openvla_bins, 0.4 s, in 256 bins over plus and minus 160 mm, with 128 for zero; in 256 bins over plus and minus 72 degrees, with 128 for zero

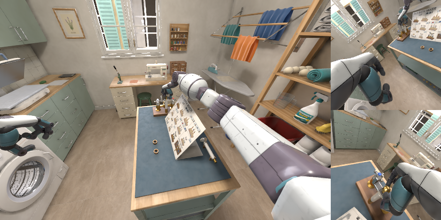R 13 -110 1007, 1 81 59, -64 -45 63, 9, tips 24 37 133, 27 77 135, 9 55 79. L -496 133 435, 0 81 59, -12 58 -80, 17, tips 24 -32 133, 25 -85 135, 8 -54 93. Base. Camera 707, 0 -81 -59

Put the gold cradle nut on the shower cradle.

128 132 131 128 128 128 0 128 128 128 128 128 128 128 128 128 128 128 128 128 128 128 37 128 128 128 128 128 128 128 128 128 128 128 128
